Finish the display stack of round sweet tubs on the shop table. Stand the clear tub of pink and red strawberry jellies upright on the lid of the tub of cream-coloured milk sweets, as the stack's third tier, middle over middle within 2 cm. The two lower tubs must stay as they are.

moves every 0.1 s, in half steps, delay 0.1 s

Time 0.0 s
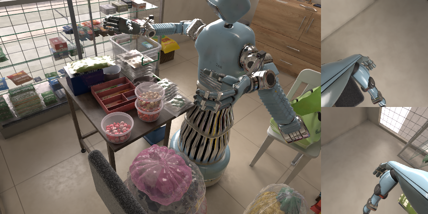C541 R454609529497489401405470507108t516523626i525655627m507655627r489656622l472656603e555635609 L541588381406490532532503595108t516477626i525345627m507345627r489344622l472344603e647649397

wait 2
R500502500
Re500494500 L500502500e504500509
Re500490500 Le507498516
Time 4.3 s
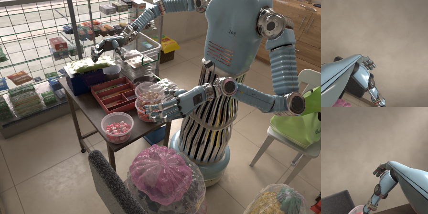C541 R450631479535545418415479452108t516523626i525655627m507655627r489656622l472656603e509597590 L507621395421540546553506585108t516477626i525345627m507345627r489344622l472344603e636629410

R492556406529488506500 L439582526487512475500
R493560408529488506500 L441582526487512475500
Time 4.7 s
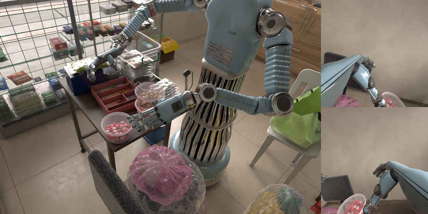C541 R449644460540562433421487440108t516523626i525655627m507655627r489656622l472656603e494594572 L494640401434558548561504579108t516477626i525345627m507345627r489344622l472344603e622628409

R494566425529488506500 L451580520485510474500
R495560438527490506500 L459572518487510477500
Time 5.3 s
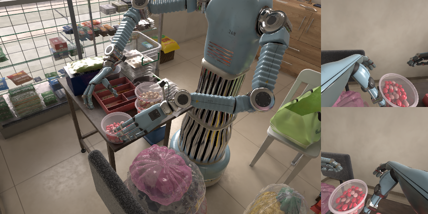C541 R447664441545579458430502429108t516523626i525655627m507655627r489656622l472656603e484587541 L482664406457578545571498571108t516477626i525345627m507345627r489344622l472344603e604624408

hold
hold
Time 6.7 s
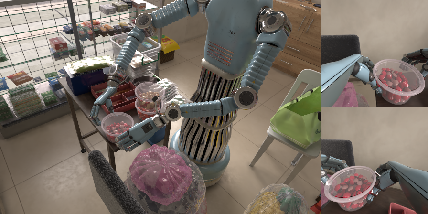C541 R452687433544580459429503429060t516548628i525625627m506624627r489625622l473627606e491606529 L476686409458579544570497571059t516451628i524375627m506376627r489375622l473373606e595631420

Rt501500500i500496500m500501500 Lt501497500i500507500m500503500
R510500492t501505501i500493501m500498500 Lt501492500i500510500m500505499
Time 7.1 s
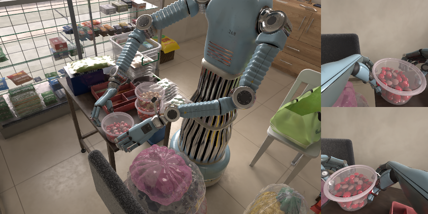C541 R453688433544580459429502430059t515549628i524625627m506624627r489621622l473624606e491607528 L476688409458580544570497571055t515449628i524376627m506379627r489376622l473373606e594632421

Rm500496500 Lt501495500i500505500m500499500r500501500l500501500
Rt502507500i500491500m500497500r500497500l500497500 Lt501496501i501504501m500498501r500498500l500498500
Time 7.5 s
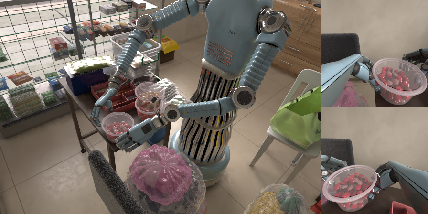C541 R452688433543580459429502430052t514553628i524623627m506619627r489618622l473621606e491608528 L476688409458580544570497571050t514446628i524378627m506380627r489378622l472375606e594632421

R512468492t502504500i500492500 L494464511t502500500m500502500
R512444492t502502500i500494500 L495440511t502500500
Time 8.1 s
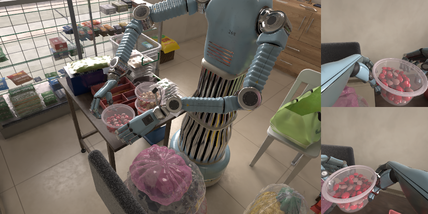C541 R453673434543580459429502430051t514552628i524621627m506618627r489615622l473617606e486596536 L477674410458580544570497572050t515448628i524379627m506382627r489387622l472384606e598629415

R535404520500500498500 L515400534502506502500e512470466
R543410528500502498500 L522406540502508502500t502500500e515474470
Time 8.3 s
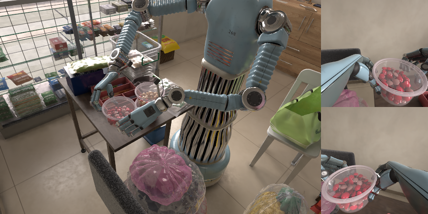C541 R455663436543581459429502430052t514551628i524621627m506619627r489615622l473617606e484588541 L478663412458580544570497572050t514448628i524380627m506382627r489387622l472384606e600626412

R552416536498504498500t502501500 L531412548502510500500e516480475
R560426544498506498500i500497500e511454570 L537422555502512500500e517482477
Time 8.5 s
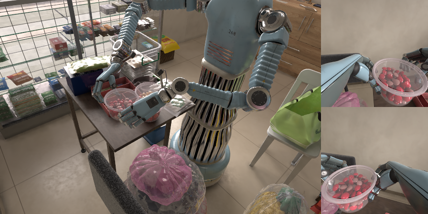C541 R458653439542581459427503431052t514551628i525621627m506619627r489615622l473617606e484581548 L481654415459580544571497570050t514448628i524380627m506382627r489387622l472384606e602624409

R567438551498506498500e517460571 L542434562502512502500e520486482
R572452557498508498500e523472573 L547450568502514502500
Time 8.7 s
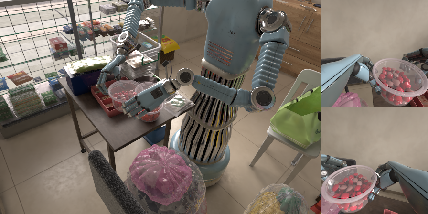C541 R463646444540581457425502434052t514551628i525621627m506619627r489615622l473617606e485576556 L485646420461580546573497568051t514448628i524380627m506382627r489387622l472384606e604622406

R577466562498508498500 L550464570502516500500
R580484565498508498500 L552480573502516500500
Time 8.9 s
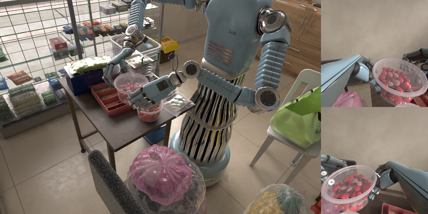C541 R469640451539581455422502437052t514551628i525621627m506619627r489615622l473617606e488573564 L491641426462580547576498565051t514448628i524380627m506382627r489387622l472384606e607621405

R579496562498510498500 L552492573502516500500
R572506555498508498500 L547504568502514500500
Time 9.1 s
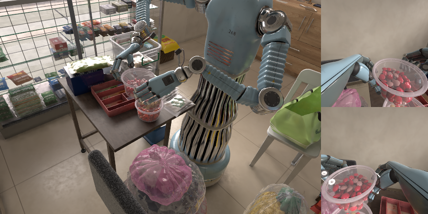C541 R477638459536581453420502441052t514551628i524621627m506619627r489615622l473617606e491572572 L496639432464580549579498562051t514448628i524380627m506382627r489387622l472384606e611622404

R562514544498504498500 L541512558502512500500t502500500
R547518529501502496500e511500517 L529516545e519512506
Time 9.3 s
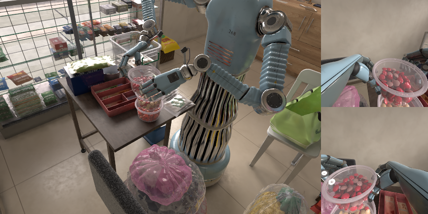C541 R483639466534580451417502444052t514551628i524621627m506619627r489615622l473617606e495572578 L502639439467580550581497558051t514448628i524380627m506382627r489387622l472384606e614623405

R533516517 L519516535502506500500
R521510505 L509508524
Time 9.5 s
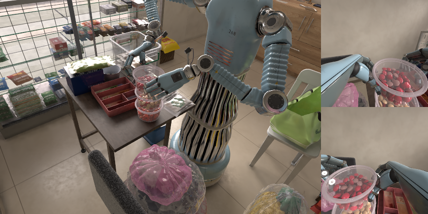C541 R487641470534580451416502446052t514551628i524621627m506619627r489615622l473617606e496572581 L506641443468580551582497557051t514448628i524380627m506382627r489387622l472384606e617625406

hold
R512498492498498500500
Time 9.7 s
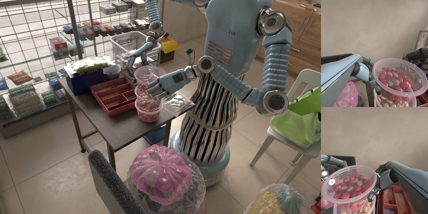C541 R489643472534580451416503446052t514551628i524621627m506619627r489615622l473617606e497572581 L507643444468580551583497556051t514448628i524380627m506382627r489387622l472384606e618626406

hold
R510496492
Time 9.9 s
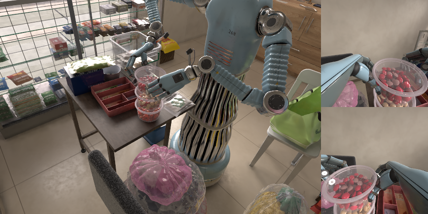C541 R489643472534580451416502446052t514551628i524621627m506619627r489615622l473617606e497573581 L507643444469580551583497556051t514448628i524380627m506382627r489387622l472384606e618626406

R510498492 L499496512
R512504492 L499502512
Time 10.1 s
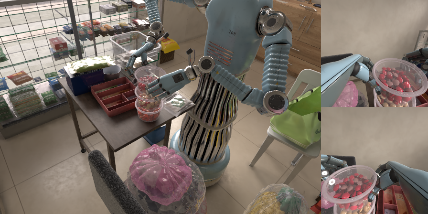C541 R489643472534580451416502446052t514551628i524621627m506619627r489615622l473617606e497573581 L507643444469580551583497556051t514448628i524380627m506382627r489387622l472384606e618626406

R512512492 L499510512
R512516492 L499514512
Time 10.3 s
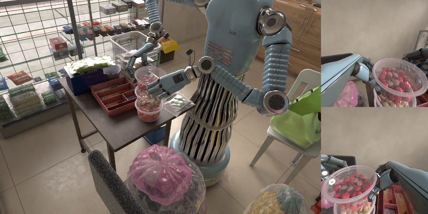C541 R489644472534580451416502446052t514551628i524621627m506619627r489615622l473617606e497573581 L507644444469580551583497556051t514448628i524380627m506382627r489387622l472384606e618626407

R512516492 L499514512
R512510492 L499510512
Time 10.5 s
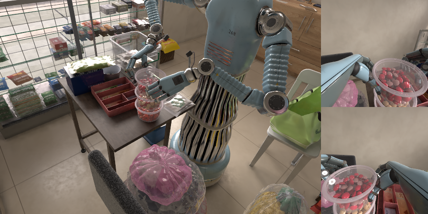C541 R489646472534580451416502446052t514551628i524621627m506619627r489615622l473617606e497575581 L507646444469580551583497556051t514448628i524380627m506382627r489387622l472384606e619627407

R510508492 L499506512
L499502512502502502500
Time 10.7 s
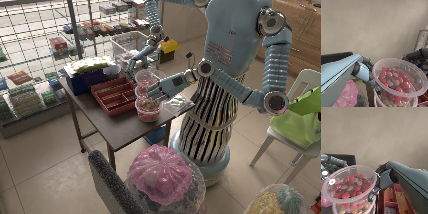C541 R489647472534580451416502446052t514551628i524621627m506619627r489615622l473617606e497576581 L507647444468580551583497556051t514448628i524380627m506382627r489387622l472384606e620627408

hold
hold
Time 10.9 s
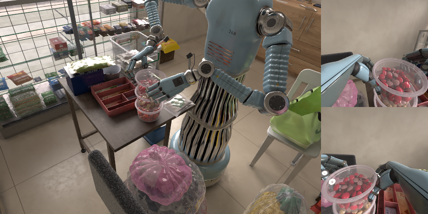C541 R489647472534580451416502446052t514551628i524621627m506619627r489615622l473617606e497577581 L507647444468580551583498556051t514448628i524380627m506382627r489387622l472384606e620627408

R506500499 L503500507t502501500i500502500m500499500
R503498505t501500500i500499500 L506498499t502507501i501494502m500491502r500490502l500490504
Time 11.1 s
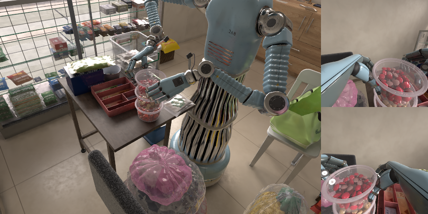C541 R489647472534580451416502446052t514551628i524621627m506619627r489615622l473617606e497577581 L507647444468580551583498555051t514448628i524380627m506382627r489387622l472384606e620628408

R495496513t500499500i500501500m500501500r500501500l500501500 L512496490t502515502i501480503m500479501r500478502l500472504
R489490522t499496500i500504500m500504500r500504500l500504500 L516490481t501524499i500472500m500475500r500464500l500464496
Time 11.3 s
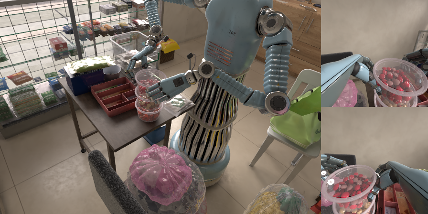C541 R489647472535580451416502445052t515551628i525621627m506619627r489615622l473617606e497576582 L508647444468579552584498555060t516452628i525376628m506376628r489380624l472376609e621627408

R481480531t499493500i500509500m500509500r500509500l500509500 L521480472t500522497i500474498m500478498r500475499l501477494
R478466534t501483499i500518500m500521500r500522501l500527500 L524466464t500515497m500483499r500485497l501493496
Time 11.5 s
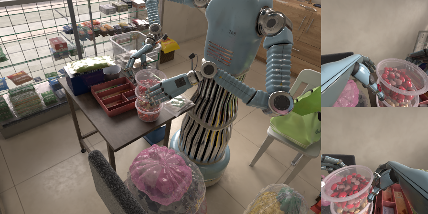C541 R488646475535580451417502445057t514549628i525624627m506622627r489618622l473620606e498574583 L510646441468579552584498555095t516468628i525355629m506358628r489356625l472349606e623626406

R478450534t501479500i500528500m500526501r500531502l499532498 L524450464r500492498l500498498
R481438533t502482499i500520500m500521499r500528499l500523496 L521438468r500494499e517446461
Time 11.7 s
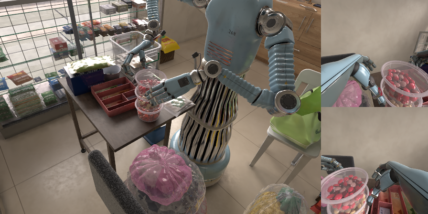C541 R485642479535580451416502445081t515539627i525637628m506636627r489633624l473640607e500568586 L513642437468579552584498555108t516476627i525346628m506347628r489349623l473348606e626623404

R484436527t501488499i500511500m500514500l500509497 L518436473t500502499
R487442520t501492499i500504500m500507500r500507498l500501500 L513444478t500500499
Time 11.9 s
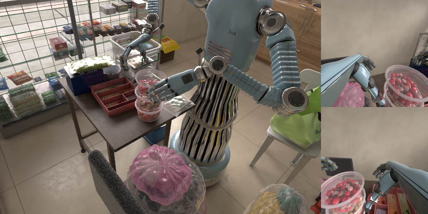C541 R483635483534580451416502445107t516527627i525652627m506650627r489652623l472655603e504560588 L515635434468579552584498555108t516477627i525345628m506345628r489345622l473348606e628617400

R494466511i500503500l500501500 L506466489
L503488497
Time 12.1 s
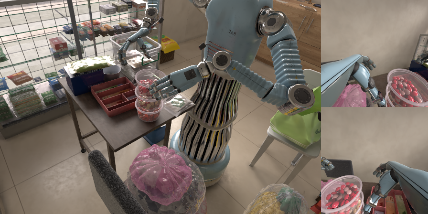C541 R482629484534580451416502445108t516523627i525654628m506655628r489655622l472656603e507554590 L516629432468579552584498555108t517476626i525345628m506345628r489344622l473348606e629612397

R498500500
L500500500
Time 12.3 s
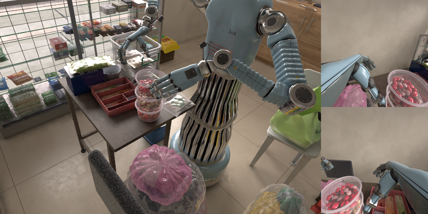C541 R482629484535580451416503445108t516525628i525655627m506655628r489656622l473655604e508552590 L516629432468579552584498555108t517475627i525345628m506345628r489344622l473348606e629611396

Lt499503500
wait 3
Rt500498499
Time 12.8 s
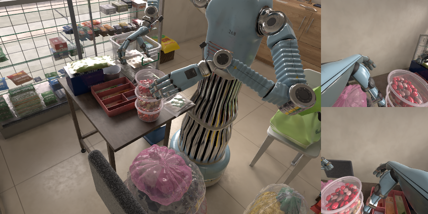C541 R481629484535580451416502445108t516523627i525655627m506655628r489656622l473655604e508552590 L516629432468579552584498555108t516477627i525345628m506345628r489344622l473348606e629611396

hold
hold
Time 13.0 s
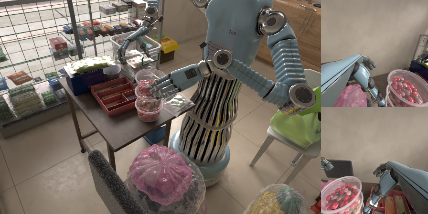C541 R481629484535580451416502445108t516522627i525655627m506655628r489656622l473655604e508552590 L516629432468579552584498555108t516477627i525345628m506345628r489344622l473348606e629611396

Rt500501500
hold
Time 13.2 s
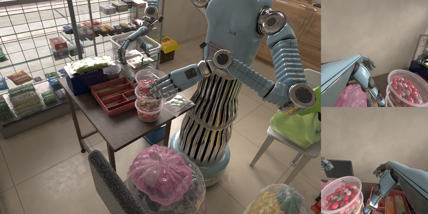C541 R481629484535580451416502445108t516522626i525655627m506655628r489656622l473655604e508552590 L516629432468579552584498555108t516477627i525345628m506345628r489344622l473348606e629611396

hold
hold
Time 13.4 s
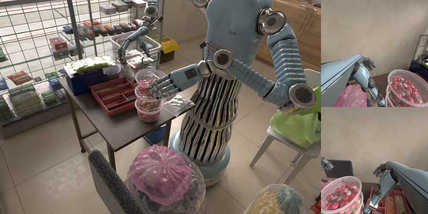C541 R481629484535580451416502445108t516523626i525655627m506655628r489656622l473655604e508552590 L516629432468579552584498555108t516477627i525345628m506345628r489344622l473348606e629611396

hold
hold
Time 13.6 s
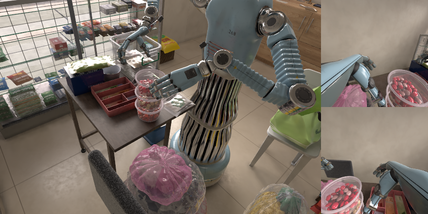C541 R481629484535580451416502445108t516523626i525655627m506655628r489656622l473655604e508552590 L516629432468579552584498555108t516477627i525345628m506345628r489344622l473348606e629611396

hold
hold
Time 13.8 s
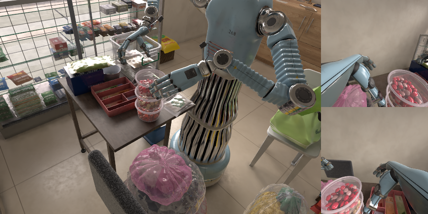C541 R481629484535580451416502445108t516523626i525655627m506655628r489656622l473655604e508552590 L516629432468579552584498555108t516477627i525345628m506345628r489344622l473347606e629611396

done
